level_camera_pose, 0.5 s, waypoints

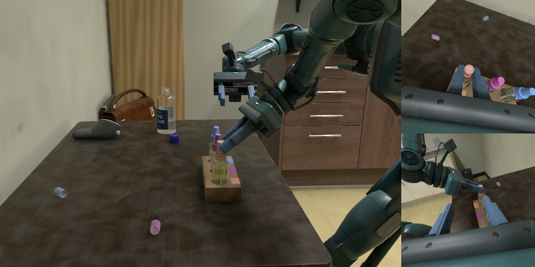R 87 204 952, -2 25 -97, -100 1 2, 58. L 48 268 804, -77 62 -15, -18 1 98, 17. Base. Camera 1111, 0 29 96, 100 0 0
R522551488498525403400501502058 L512567451423562485482501598017 B500500500

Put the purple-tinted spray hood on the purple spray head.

L512567451423562485482501598042
